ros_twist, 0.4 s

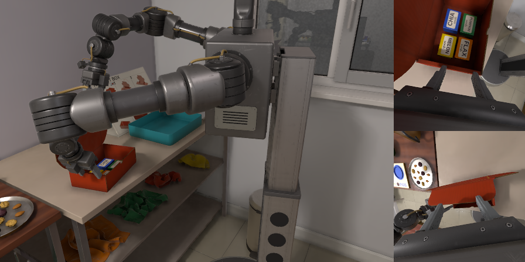R 593 2 285, 17 28 -95, -5 -95 -29, 76. L 546 153 78, -3 -49 -87, -100 6 0, 60. Base. Camera -32 982 649, 20 -89 -40, -98 -22 -1

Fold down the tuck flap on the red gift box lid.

right_twist: {linear: {x: -0.027, y: 0.003, z: -0.087}, angular: {x: 0.00, y: 0.00, z: 0.00}}
right_gripper: {position: 0.076}
left_twist: {linear: {x: 0.000, y: 0.000, z: 0.000}, angular: {x: 0.00, y: 0.00, z: 0.00}}
left_gripper: {position: 0.060}
cmd_vel: {linear: {x: 0.000, y: 0.000}, angular: {z: 0.000}}
